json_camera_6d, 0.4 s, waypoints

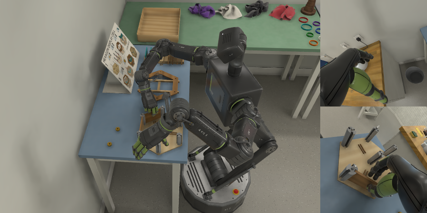R -42 29 1679, 2 67 74, 41 67 -62, 16, tips 15 31 125, 24 62 126, 6 62 125, -10 40 61, -21 40 55. L -33 155 1098, 4 66 75, 96 -22 14, 96, tips 15 12 123, 21 -106 124, 4 -106 125, -13 -107 122, -28 -104 102. Base. Camera 2207, -3 -67 -75
{"right": {"position": [-0.042, 0.029, 1.679], "rotation": [0.914, -0.310, 0.261, 0.406, 0.673, -0.618], "gripper": 0.016, "thumb": [0.015, 0.031, 0.125], "index": [0.024, 0.062, 0.126], "middle": [0.006, 0.062, 0.125], "ring": [-0.010, 0.040, 0.061], "little": [-0.021, 0.040, 0.055]}, "left": {"position": [-0.033, 0.155, 1.098], "rotation": [-0.263, -0.713, 0.650, 0.964, -0.224, 0.144], "gripper": 0.096, "thumb": [0.015, 0.012, 0.123], "index": [0.021, -0.106, 0.124], "middle": [0.004, -0.106, 0.125], "ring": [-0.013, -0.107, 0.122], "little": [-0.028, -0.104, 0.102]}, "base": [0.000, 0.000, 0.000]}

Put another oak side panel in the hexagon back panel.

{"right": {"position": [-0.046, -0.022, 1.641], "rotation": [0.936, -0.272, 0.224, 0.352, 0.691, -0.631], "gripper": 0.016, "thumb": [0.015, 0.032, 0.124], "index": [0.024, 0.063, 0.126], "middle": [0.006, 0.063, 0.126], "ring": [-0.010, 0.040, 0.064], "little": [-0.021, 0.039, 0.058]}, "left": {"position": [-0.033, 0.155, 1.098], "rotation": [-0.263, -0.713, 0.650, 0.964, -0.224, 0.144], "gripper": 0.096, "thumb": [0.015, 0.012, 0.123], "index": [0.021, -0.106, 0.124], "middle": [0.004, -0.106, 0.125], "ring": [-0.013, -0.107, 0.122], "little": [-0.028, -0.104, 0.102]}, "base": [0.000, 0.000, 0.000]}
